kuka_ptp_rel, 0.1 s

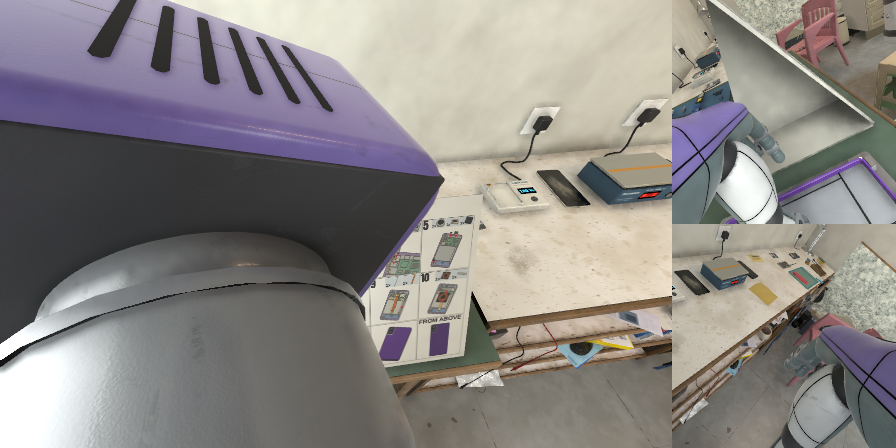R joints 123 25 -68 125 -97 111 -84, 355 -11 1265, 0 0 -100, 100 0 0, 96, tips 15 -12 123, 21 106 124, 4 106 125, -13 107 122. L joints -7 87 -118 108 74 87 -23, -101 350 898, 8 -22 -97, -97 21 -12, 39, tips 15 -10 125, 15 -84 125, 6 -44 74, -10 -40 66. Torso joints 507. Base. Head 70 50. Camera 66 73 1398, 22 61 -76, 94 -34 0

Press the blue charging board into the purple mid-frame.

R: PTP_REL {A1 -0.02, A2 -0.04, A3 -0.04, A4 -0.08, A5 -0.05, A6 -0.02, A7 -0.05}
L: PTP_REL {A1 0.83, A2 4.08, A3 1.12, A4 1.92, A5 -1.25, A6 -1.87, A7 2.40}
L: GRIP(32.7)
